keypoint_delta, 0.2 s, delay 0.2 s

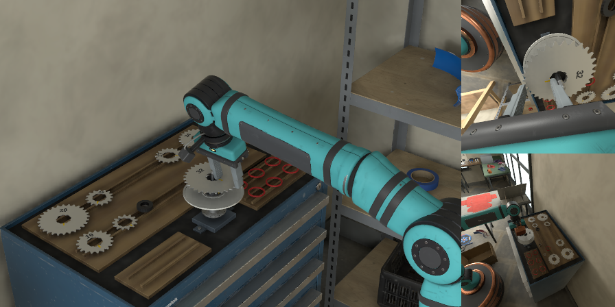R -13 940 1432, 16 97 20, -78 0 63, 48. Camera 1073, 0 52 85, 100 1 0

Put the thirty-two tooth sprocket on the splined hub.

R500501500513500490489500509
